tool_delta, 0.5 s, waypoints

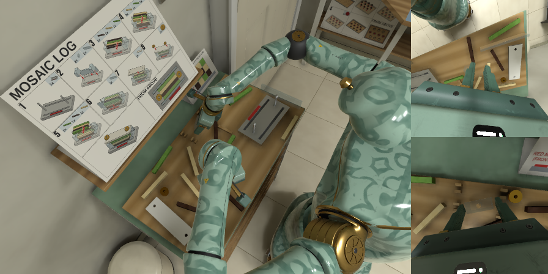R -89 913 572, -40 91 10, 23 0 97, 68. L -11 773 261, 0 100 1, -92 0 -39, 20. Base. Camera 972, -6 87 49, 100 7 0

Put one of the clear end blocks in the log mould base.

R500500500 L544563568500500598500 B500500500
